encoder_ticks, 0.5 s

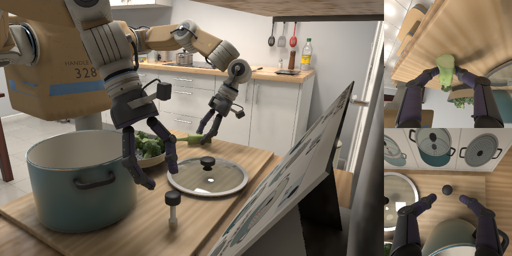R joints 119 28 -126 75 -54 8 -131, 603 -312 113, 47 0 -88, 0 -100 0, 46, tips 0 -31 146, 0 31 147. L joints 102 -7 -144 39 -28 74 -50, 474 56 33, -33 -37 -87, 75 -67 0, 21, tips 0 16 145, 0 -22 146. Torso joints 454. Base. Camera 870 -644 341, -50 80 -32, 85 53 2
3401,2369,616,2897,1430,2137,562,46,0,-31,146,0,31,147,3211,1965,408,2494,1731,2894,1483,21,0,16,145,0,-22,146,454,0,0,2048

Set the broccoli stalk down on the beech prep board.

3401,2366,617,2896,1429,2137,564,46,0,-32,146,0,31,147,3212,1969,407,2496,1731,2894,1481,7,0,-12,130,0,25,116,454,0,0,2048
